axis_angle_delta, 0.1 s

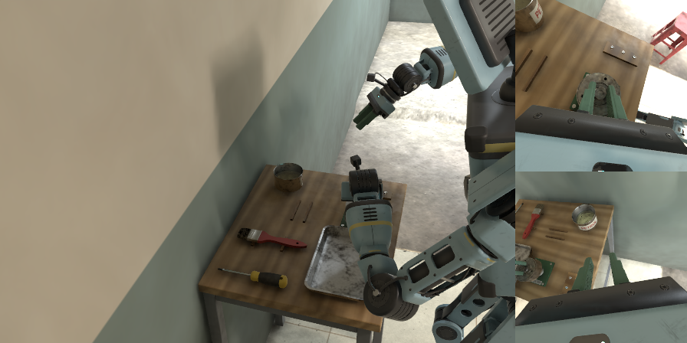R 435 -366 182, 65 29 -71, 41 -91 0, 30. L 377 -86 85, 12 -63 -77, -98 -19 0, 21. Base. Camera 209 1133 1053, 30 -76 -57, -94 -33 -7

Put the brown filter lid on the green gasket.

left rotation: 0.86 0.51 -0.07 0.1; gripper: 4.4
base: 0.0 0.0 0.0
